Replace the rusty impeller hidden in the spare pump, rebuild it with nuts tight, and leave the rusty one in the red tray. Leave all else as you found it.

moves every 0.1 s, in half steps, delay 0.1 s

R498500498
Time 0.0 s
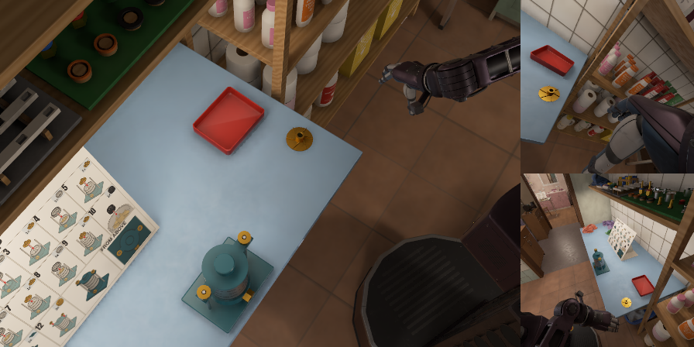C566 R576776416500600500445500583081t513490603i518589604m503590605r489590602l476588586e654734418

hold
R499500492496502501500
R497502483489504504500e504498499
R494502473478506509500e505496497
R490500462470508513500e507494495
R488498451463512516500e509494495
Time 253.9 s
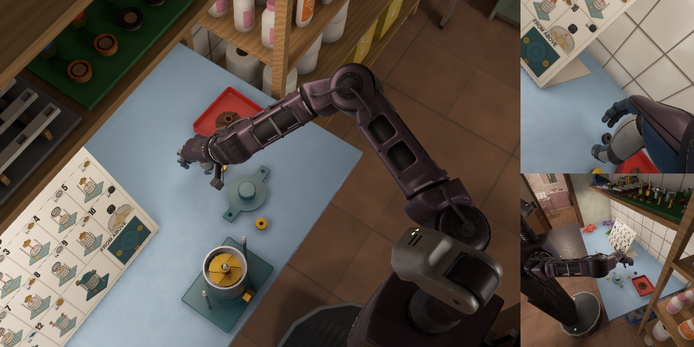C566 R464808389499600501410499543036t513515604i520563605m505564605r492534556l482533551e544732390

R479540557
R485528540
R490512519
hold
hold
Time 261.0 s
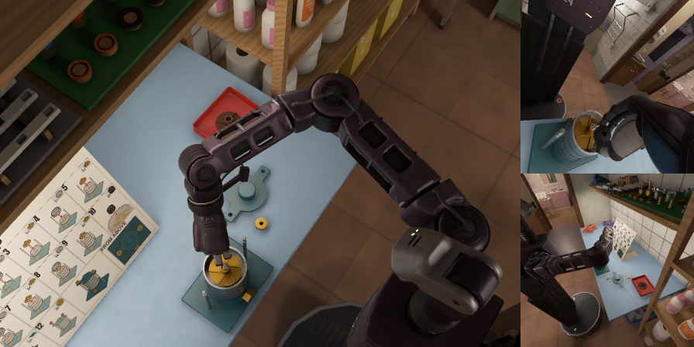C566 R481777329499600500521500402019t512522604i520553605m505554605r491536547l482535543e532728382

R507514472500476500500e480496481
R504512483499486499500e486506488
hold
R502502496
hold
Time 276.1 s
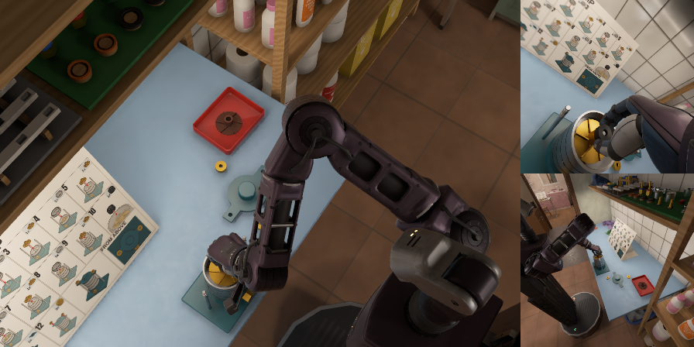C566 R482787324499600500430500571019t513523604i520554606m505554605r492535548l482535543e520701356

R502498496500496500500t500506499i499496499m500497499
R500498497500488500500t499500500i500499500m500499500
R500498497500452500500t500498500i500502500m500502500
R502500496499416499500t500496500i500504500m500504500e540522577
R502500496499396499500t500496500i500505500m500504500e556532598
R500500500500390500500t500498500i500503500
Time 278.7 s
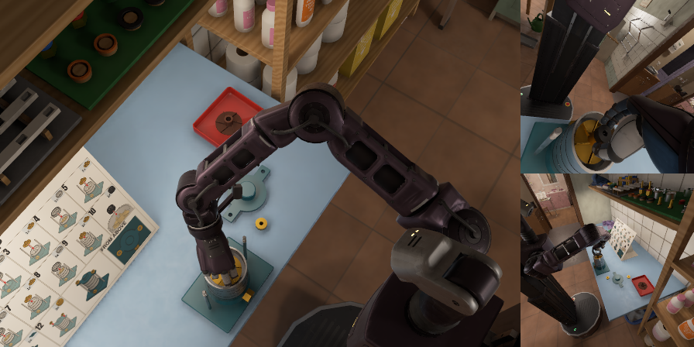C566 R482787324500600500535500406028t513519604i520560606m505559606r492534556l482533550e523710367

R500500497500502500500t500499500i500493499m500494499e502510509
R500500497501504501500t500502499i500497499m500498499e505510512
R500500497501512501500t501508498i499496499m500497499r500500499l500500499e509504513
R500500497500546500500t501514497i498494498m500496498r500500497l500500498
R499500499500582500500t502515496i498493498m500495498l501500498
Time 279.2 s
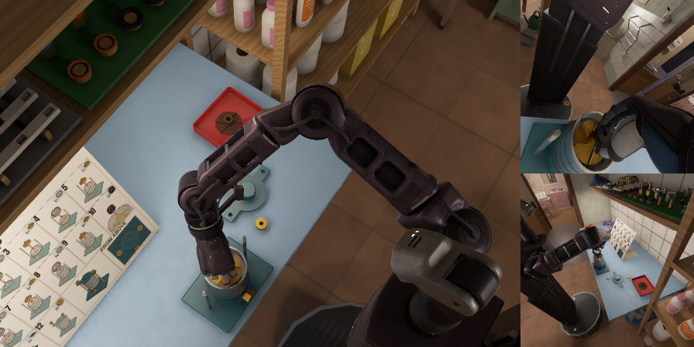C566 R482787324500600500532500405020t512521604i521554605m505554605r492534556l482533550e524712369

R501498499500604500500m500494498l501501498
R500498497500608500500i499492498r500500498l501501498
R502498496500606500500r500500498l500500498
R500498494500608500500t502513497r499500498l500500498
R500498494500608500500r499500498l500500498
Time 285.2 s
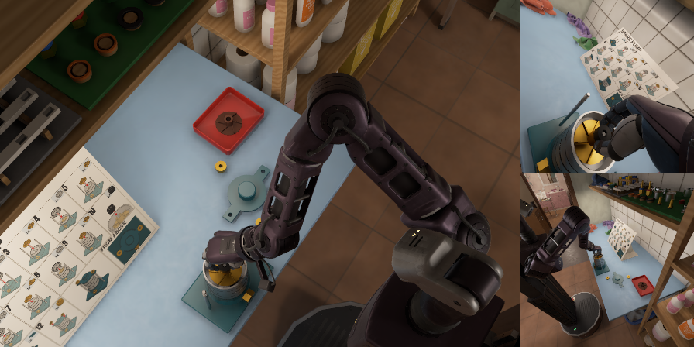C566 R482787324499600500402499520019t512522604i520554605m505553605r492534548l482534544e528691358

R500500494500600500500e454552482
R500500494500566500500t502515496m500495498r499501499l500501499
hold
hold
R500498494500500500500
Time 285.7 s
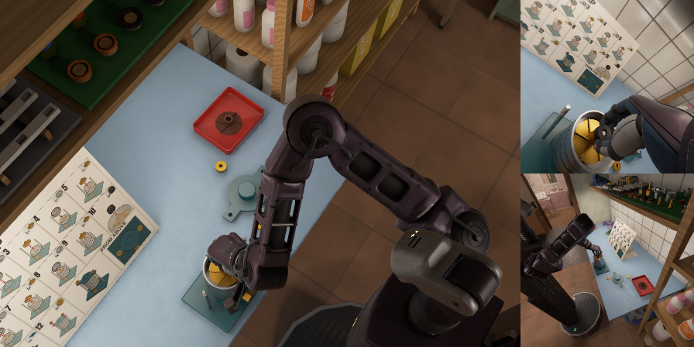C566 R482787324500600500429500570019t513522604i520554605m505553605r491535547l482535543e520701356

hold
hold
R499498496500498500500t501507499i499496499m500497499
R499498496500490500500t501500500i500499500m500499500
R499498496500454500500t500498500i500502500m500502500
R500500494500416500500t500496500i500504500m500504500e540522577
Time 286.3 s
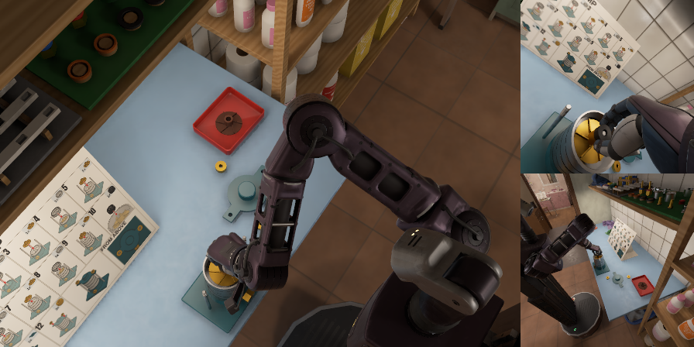C566 R482787324500600500427500569020t512522605i520555605m505554606r491535547l482535543e520701356

R502500496500396500500t500496500i500505500m500504500e554534599
R501500501500392500500t500498500
R500500500500390500500m500503500r500500501l500499501e556496557
R500500497500392500500r500498503l500500502
R500500497499392499500r500499505l500499503e516440473
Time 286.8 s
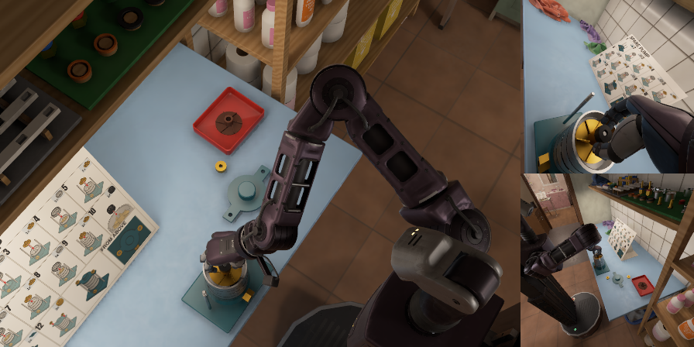C566 R482787324500600500401500490029t512518604i520560605m505559606r491535547l482535543e533704374

R497498497499396501500l501498503
R496494498497416503500r500500502l501498504e476440422
R499496499499438501500r500500502e480478456
R501500501501448499500l500500503e487502485
R501500501501450499500r500500502e487514498
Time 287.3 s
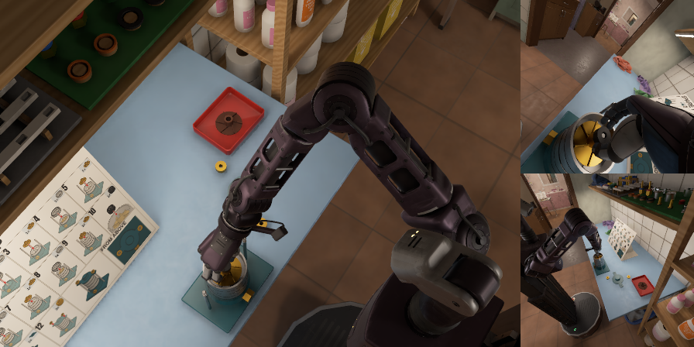C566 R482787323499600500438499421030t513518605i520560605m505561606r491534552l482533548e531692363

R501500499501438499500r500500502e483526505
R500500494500414500500e477546516
R500500497500398500500e472568523
R500500500501394499500e468584521
R500502503501420499500e472570511
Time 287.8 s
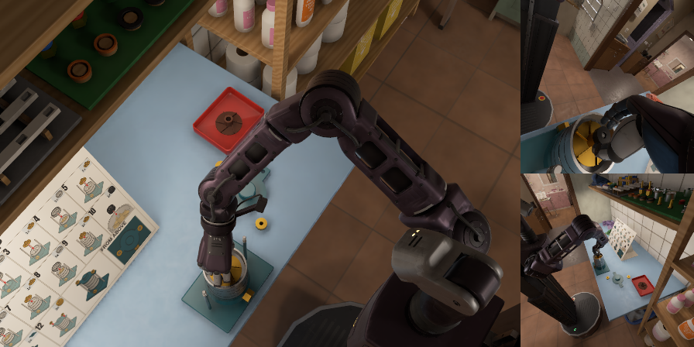C566 R482787323499600499499499400030t513518605i520560605m505561606r491534555l482533550e526701365

R500500500501460499500
hold
hold
R500500497
Rt500505500i500494500m500494499
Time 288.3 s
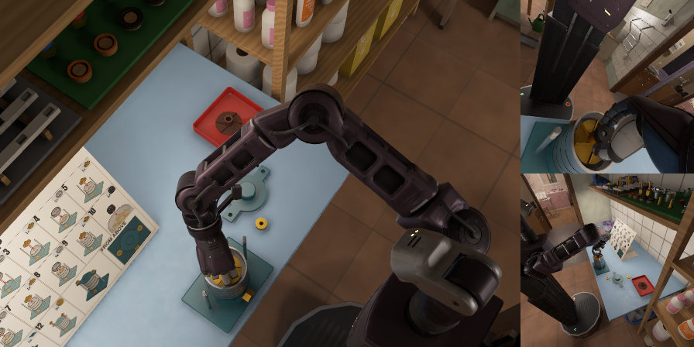C566 R482787324500600500536500407030t513518605i520560605m505561606r491534555l482533550e523710366

Re501508507
Rt500505500i500494500m500494500
R500500497500502500500t500499500i500494500m500495500e504510510
Rt500499500i500499500m500495500e504510510
R501500499500504500500t500505499i499497499m500499499
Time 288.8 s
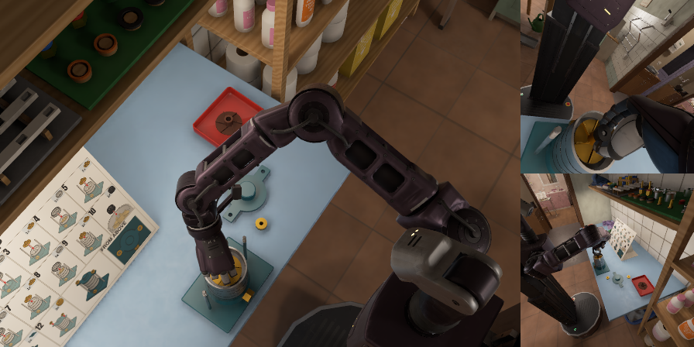C566 R482787324500600500535500406021t513521605i521555606m505555606r491534555l482533550e523711367

R500500500501514501500t501512497i499496498m500498498r500500499l501500499e511504515
R500500500501550501500t501514497i499494498m500497498r500500498l501500498
R500500497499586501500t501510498
R502498496499604501500r500500498l501500498
R502498496500608500500t502511497i498493498m500496498r500500498l500500498
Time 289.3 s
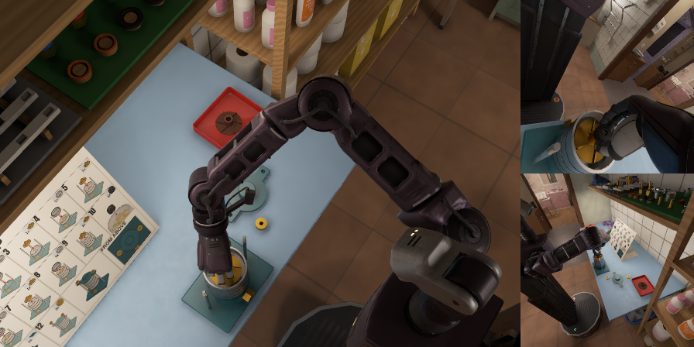C566 R482787324500600500503500400019t512523604i521554605m505554605r491534553l482533548e528709372

R500500494500608500500t503513497m500495498r500500498
R500500494500608500500t503514496r500500498l500500498
R500498494500608500500r500500498
R499498496500606500500t504515496r500500498l500501498e483444416
R499498496501608501500e478466428
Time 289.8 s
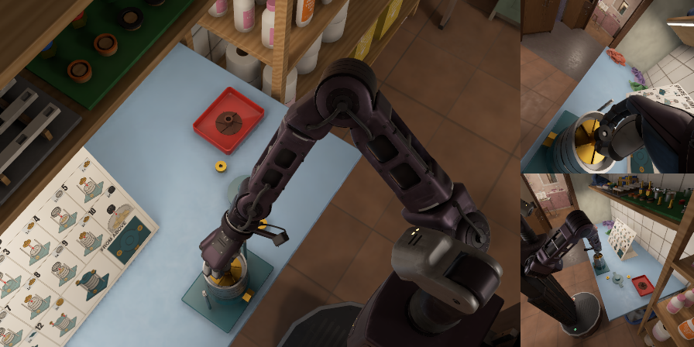C566 R482787324500600499420500440019t511522604i520553605m505554605r492534550l482533546e532691363

R499498496501608501500t505514496r500501498l500501498e476490452
R499500496503608500500e470516476
R499500496501608499500e465540497
R499500496501608499500e458564511
R500500494501598499500r500501499l500501499e457576515
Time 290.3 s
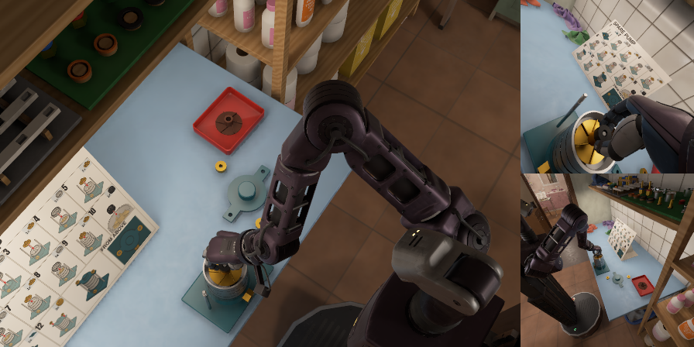C566 R482787324499600500405499531019t512522604i520554605m505554605r492535548l482534543e526691353

R500500494500560497500
hold
R500500494500504500500
hold
hold
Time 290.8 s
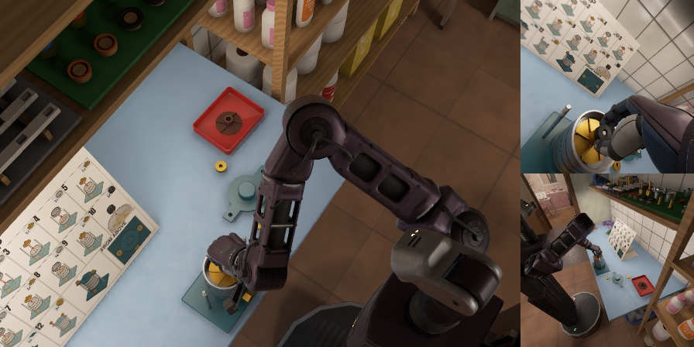C566 R482787324500600500429500571019t513523604i520554605m505554605r492535547l482535543e520701355

Rr500501500
R499498496500498500500t501506499i500496499m500497499
R499498496500488500500t500499500i500501500m500501500r500499500
R499498496500454500500t500498500i500503500m500502500r500499500
R499498496500416500500t500496500i500505500m500504500e540522580
R501500499500396500500i500504500m500503500e555534603
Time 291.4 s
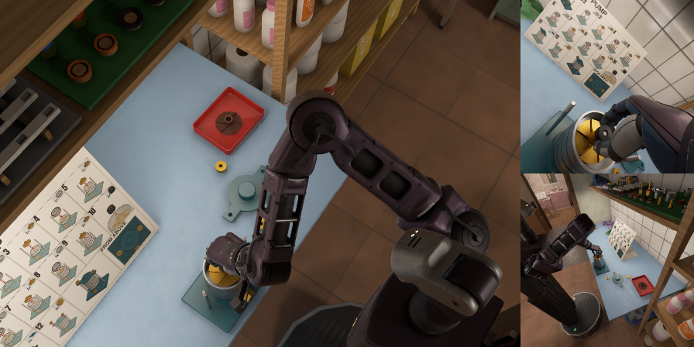C566 R482787323500600500416500554023t512521604i520556605m505557605r492535547l482535543e521700357

R501502501500394500500
R503500500500390500500i500502500m500502500r500500501l500499501e556496557
R500498497500390500500i500501500r500499505l500498504
R500500497499390499500r500499504l500499503e517444477
R497500497497396500500l500500504
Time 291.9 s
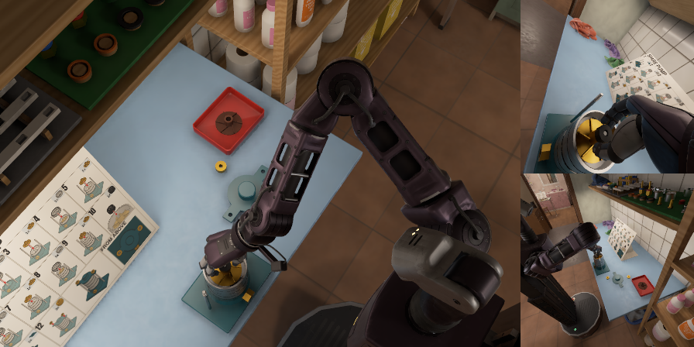C566 R482787324500600501407501462029t512518604i520560605m505560605r492534550l481534545e534702374

R496496498497416503500r500500502l501499503e477442424
R499494499499438501500l501499503e482478457
R503498500501452499500r500500502l501499502e488502487
R501500501501454499500r500500502
R500502500500446500500l500500501e483518499
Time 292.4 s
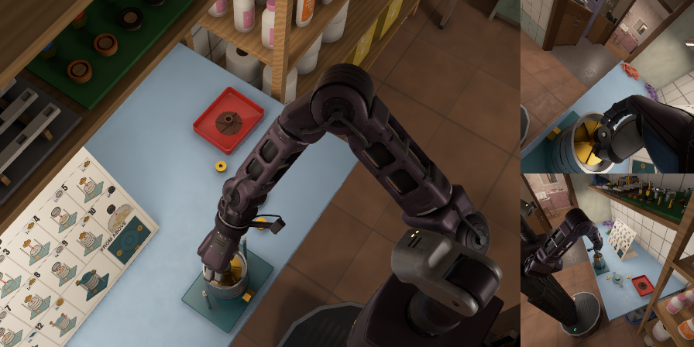C566 R482787324500600500448500415030t512518604i520560605m505560605r492534553l482533549e531692362

R500500494500424500500r500500502e478538512
R500500494500402500500e473562521
R500500500501394499500e469580522
R500500503501408499500t500501500e471576515
R499500501501448499500
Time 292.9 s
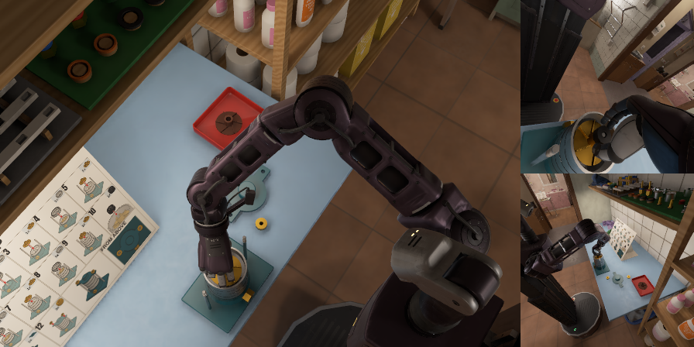C566 R482787324500600500521500402030t512518604i520560605m505560605r492534555l482533550e525704365

hold
hold
hold
Rt500503500i500496500m500497500
Rt500505500i500494500m500495500e504508510
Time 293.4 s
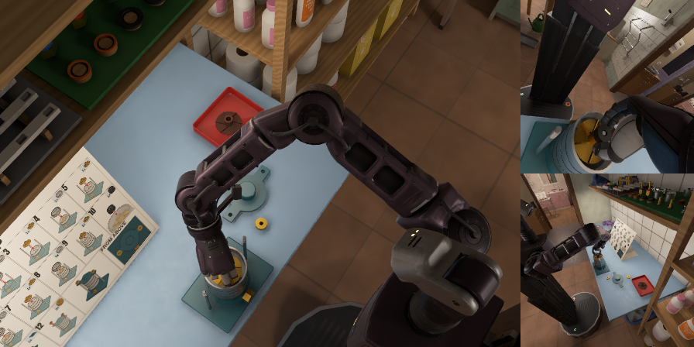C566 R482787324500600500535500406029t513518604i520560605m505560605r492534555l482533550e523709366

Ri500494500
R501500499500502500500t500504500i500494500m500495500
R502500496500504500500t500499500i500499500m500495500
R502500496500512500500t500502499i499497499m500499499
R501500499501546501500t501509498i499496499m500499499r500500499l500500499
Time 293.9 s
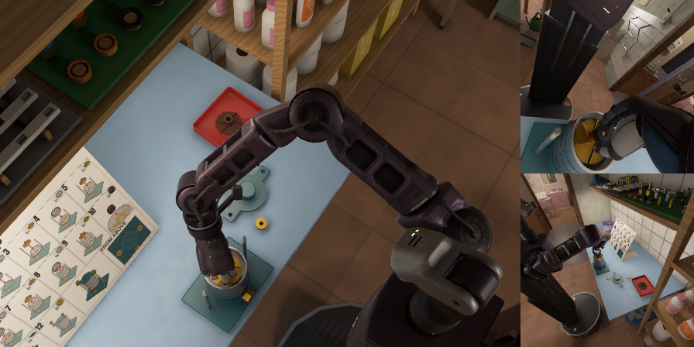C566 R482787324500600500533500406021t512520605i520555606m505554606r492534555l482533550e523710367

R500500500501582501500t501514496i499494498m500497498r500500497l501500498
R501500499499602501500t502513497
R502500496499608501500t502513497i499493498m500495498l501500498
R502498496500606500500t503513497r500500498l500500498
R499498496500608500500t504513497r500500498l500500498
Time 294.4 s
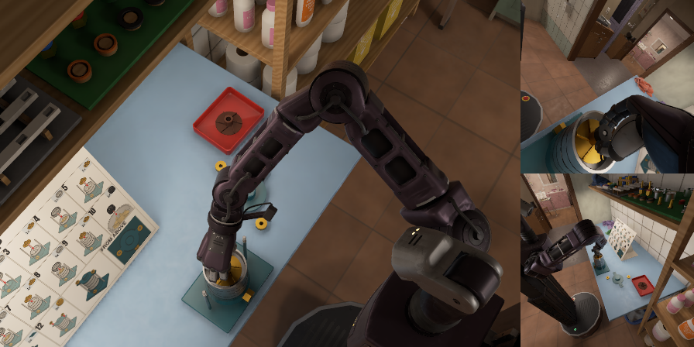C566 R482787324500600500458500409019t511523604i520554605m505554605r492534553l483533547e531701371

R499500496500608500500r500500498l500500498
R499498496500608500500
R499498496501608501500r500500498l500501498e483474445
R499500496501608501500e479504473
R500500497501606499500e470532497
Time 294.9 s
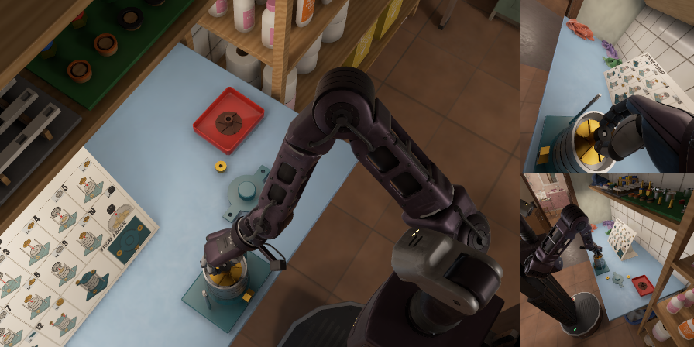C566 R482787324499600499402499483019t511522604i520553605m505553604r492534550l482533545e531689358

R499500496501606499500t505515496r499501498l500501499e461556508
R500500494501608499500e453564499
R500500494501600499500e453556481
R500500494501564499500
R499500493500526500500
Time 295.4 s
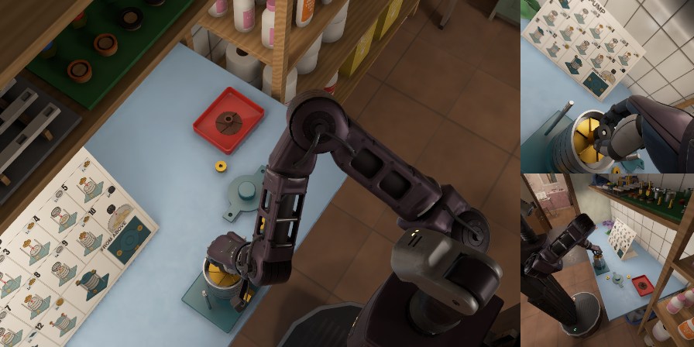C566 R482787324500600500425500567019t513523604i521554606m505554605r491535548l482534543e521700357

hold
hold
R499500496500496500500t502510498i499494499m500497499r500501500
R499498496500488500500t501503500i499498500m500499500
R497498497500454500500t500499500i500501500m500501500r500499500
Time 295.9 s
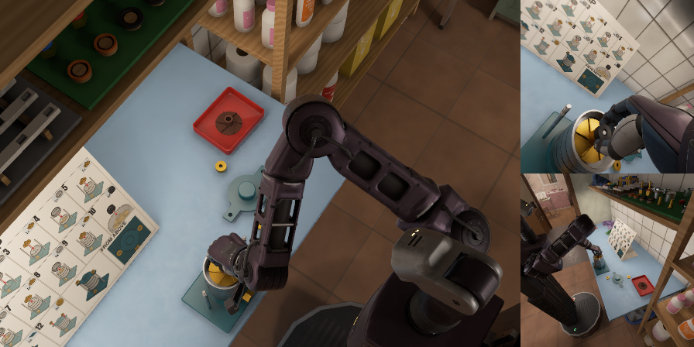C566 R482787324500600500428500570019t513523604i521555606m505554605r491535548l482534543e520702356

R499500496500416500500t500497500i500503500m500503500r500499500e540522577
R500500497500396500500t500496500i500505500m500504500e557544605
R500500500500392500500i500504500
R500500500500390500500t500498500i500504500r500500501l500500501
R500500497500392500500i500502500m500501500r500500503l500498502e543470524
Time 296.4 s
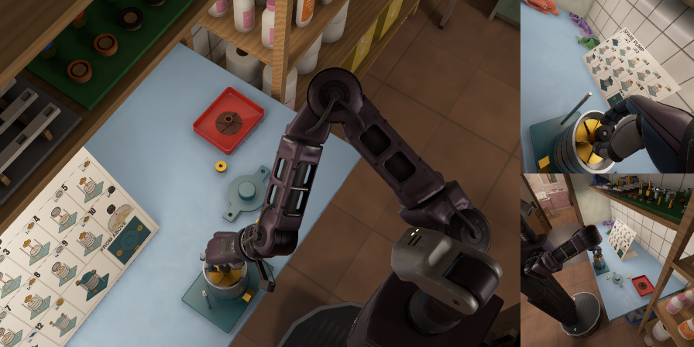C566 R482787324500600500400500500028t513518605i520559606m505559605r492534548l482534543e530707373

R502500496497398500500m500501500r500499503l500499504
R499498496499402501500i500500499r500500505
R495494497497414503500r500500504l500500502e474426411
R494494500499428501500r500500503l500500501e475462436
R504500502502438496500r500500502l500500501e481498476
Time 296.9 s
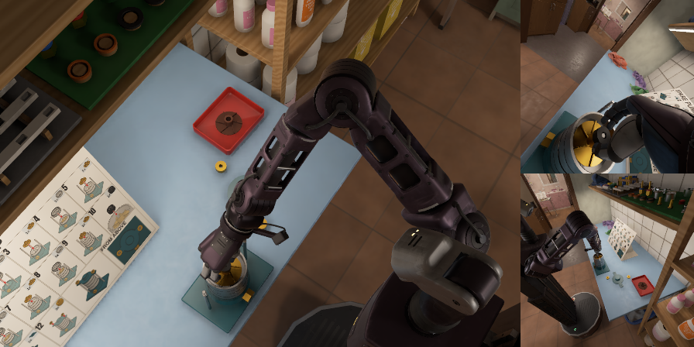C566 R481787323499600499434498425030t513517605i520561605m505560605r492534554l482533547e532693365

R504502502501436499500t500501500l501500501e484518501
R501500499500418500500l501500501e478538512
R500500497500402500500m500501500l500500501e473560521
R500500497501396499500l500500501e469578522
R500502500503402500500l500500501e468582515
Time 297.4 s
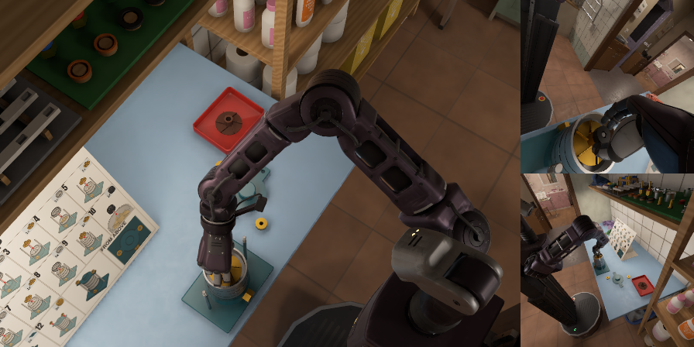C566 R482787323500600499499499400030t513518605i520561605m505560605r492534555l482533549e527699365

R499500501503440500500
R500500500500478500500
hold
hold
Rt500502500m500499500
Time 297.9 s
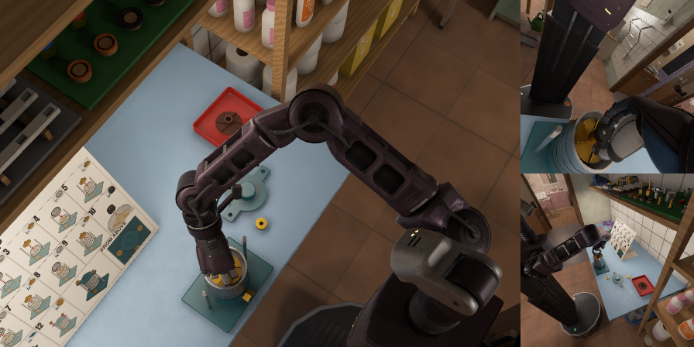C566 R482787324500600500535500406030t513518605i520561605m505561605r492534555l482533550e523710367

Rt500506500i499496500m500495500e501504504
hold
R502500496t500505500i500496500m500495500e502510509
Rt500500499i500496500m500495500e504512510
R502500496500504500500i500496500m500495500
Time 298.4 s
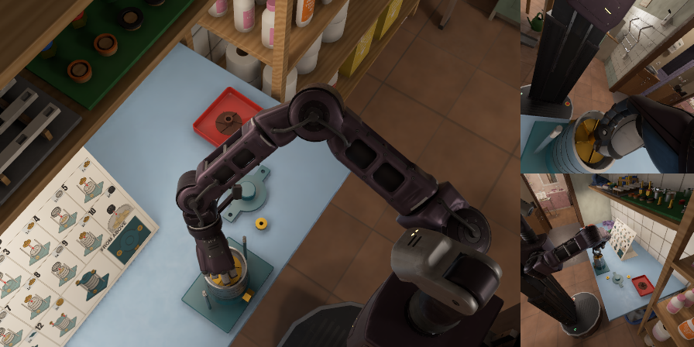C566 R482787324500600500535500406022t513522605i520557605m505556605r492534555l482533550e523711368

R500498497500512500500i500496501m501500500e508504512
R500498497500548500500t500507499i500499500m500498499
R501500499500586500500t501515496i499496498m500495497r500500498l500500499
R501500499500606500500t502517496i499495498m500493497l501500498
R503498497500610500500t503518495i499493498m500492497r500500497
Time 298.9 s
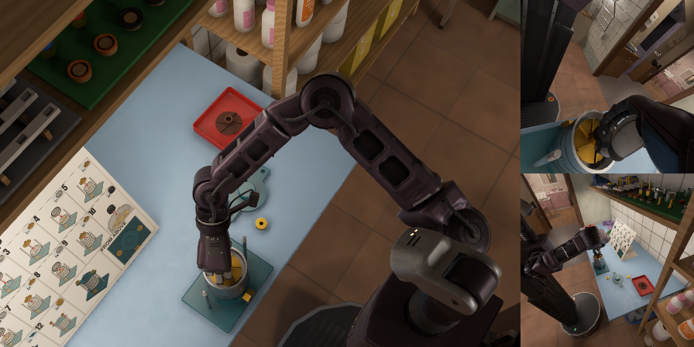C566 R482788324500600500494500400019t511523604i520555605m505554605r492534554l482533549e528709372

R502498496500612500500t504519495i499492498m499491497l501500498
R502498493500614500500t505520494i498491497m499490496r500500498l500500498
R502498493500612500500t506521493r500500498
R500498494500612500500r500500498l500500498e481440410
R499498496501614501500r500500498e476466422
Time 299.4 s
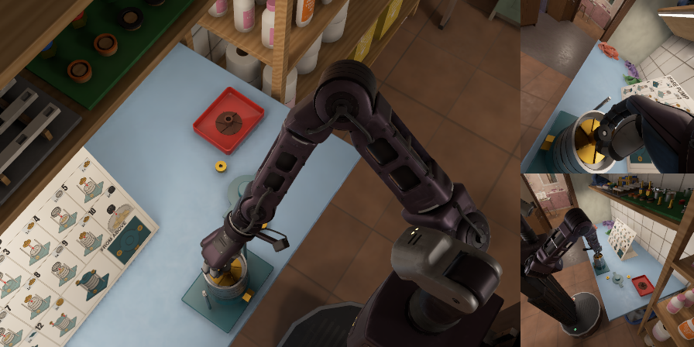C566 R482788324500600499414499450018t510523604i519554605m505553605r492534551l482533546e532691363

R500498497503606500500e476490449
R503500497504568499500t507522493i499493498r500501498l500501498
R502500496501526499500
hold
R500498494500500500500
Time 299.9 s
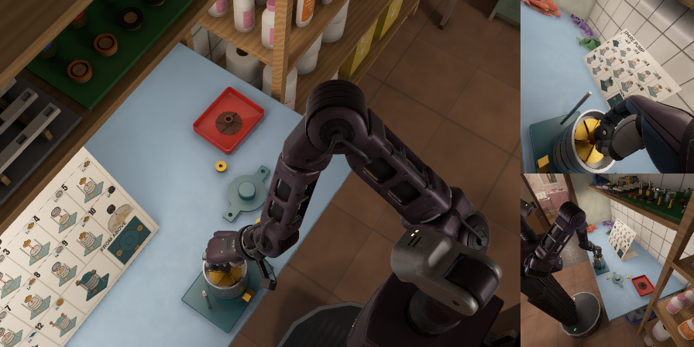C566 R482788324500600500400500508018t510524604i519555605m505553605r492534548l482534543e528687352

Rt507520493i499491497r500501499l500501499
hold
R497498494500518500500e494508503
R497498494500550500500e485524508
R497498494500574500500e474542513
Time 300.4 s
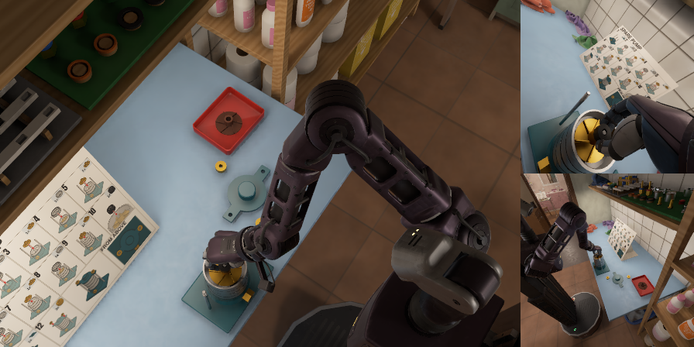C566 R482788324500600500401500517018t510523604i520554605m505553605r492535547l482535542e527688352

R497498494500584500500t509521493r499501500e467558517
R497498494500586500500e462574521
R497498494500584500500e461576511
R499498496501566499500
R497498494501536499500t512521493
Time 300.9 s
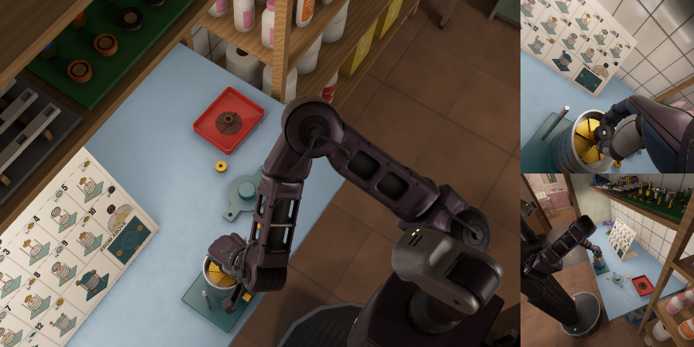C566 R482787324500600500437500577017t508524604i520554605m505553605r491536547l482535542e519703356

hold
Rt514521493i498491497
hold
Rt512516495i498493498m500493497
Rt504505499i499498499m500498499
Rt500499500i500501500m500501500
Rt500497500i500503500m500503500
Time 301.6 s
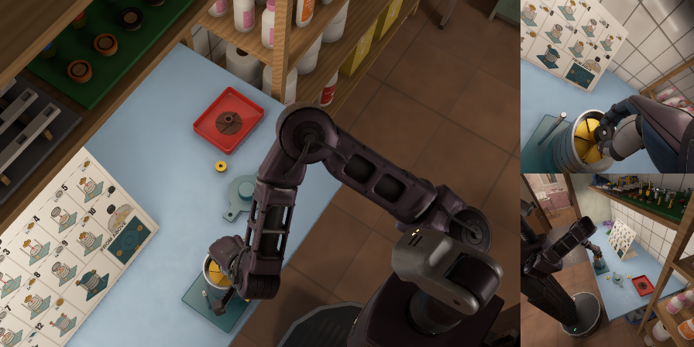C566 R482787324500600500444500583018t507524604i520555605m505554605r491536547l482535542e517705355

R499494496t501495500i500505500m500505500
R500476497t504483500i500517500m500517499r500498502l500499503
R503456506500498500500t505485500i500513500r500499503e524464506
R507452534500490500500t504490500m500510500r500498506l501498505e546436515
R514458566500480500500l500499502e567434536
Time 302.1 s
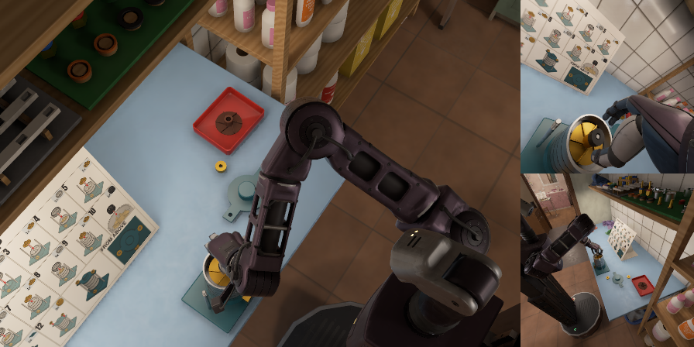C566 R482782325500600500443500582049t511508604i520570605m505570605r491535550l481534545e520701355

R518478592500472500500t501500500r500500503l501498503e577462568
R520500603500468500500r500500502l501499502e580494589
R520526603500470500500e573526596
R519548596500472500500r500500502e571562603
R517566584500474500500l500500501e567600604
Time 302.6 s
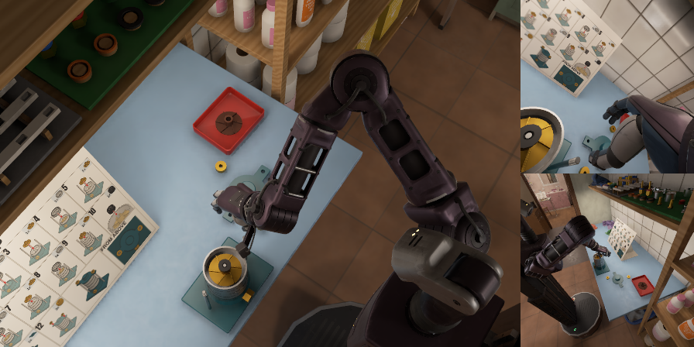C566 R487781349500600500425500566051t512507604i520570605m505571605r491534555l482532549e538695372

R514576579500476500500e567618593
R514582576500478500500l500501501e571620576
R515584573501480501500e578614559
R513580569501480501500e567596539
R512578564501482501500e561588526
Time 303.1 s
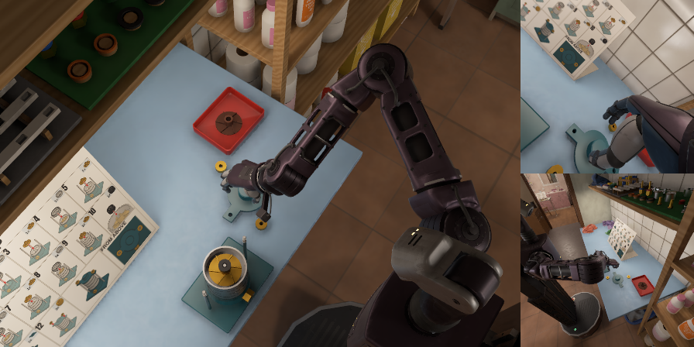C566 R491801369500600500413500549051t512507604i520570605m505571605r491534556l482533550e556722394

R507564547501486501500e542564516
R506550527500492500500e521542505
R501526510500496500500e507516502
R500510500e504504502
hold
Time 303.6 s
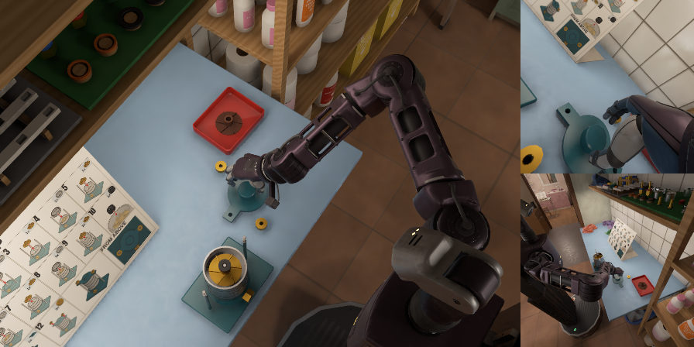C566 R492814379500600500409500540051t512507604i520570605m505571605r491534556l482533550e565736397

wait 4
R497498497
hold
hold
hold
R501508499
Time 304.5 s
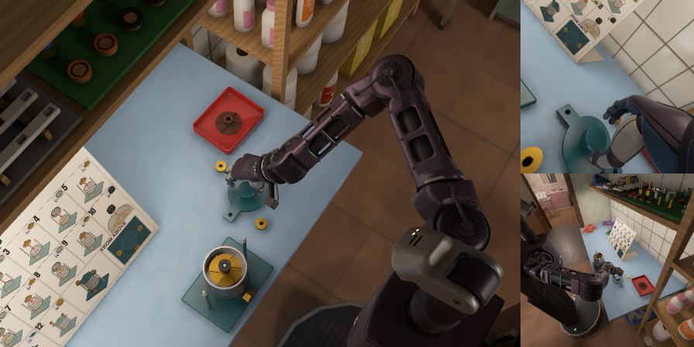C566 R492814378500600500409500541051t512507604i520570605m505571605r491534556l482533550e565736397

R501520499
R500524497
R500522497
R500520497
R500518497
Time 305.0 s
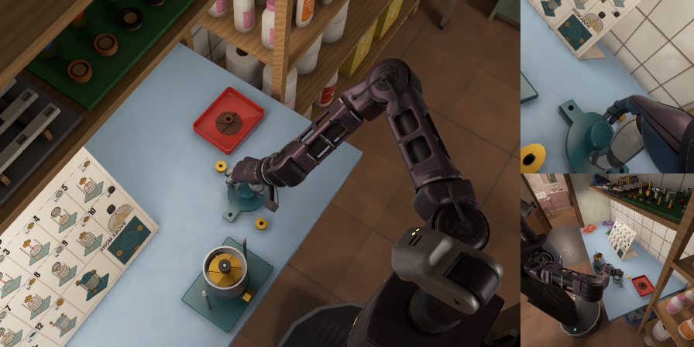C566 R492819378500600500409500541051t512507604i520570605m505571605r491534556l482533550e564739397

R500512497
hold
hold
hold
Rt500506500i500494500m500495500
hold
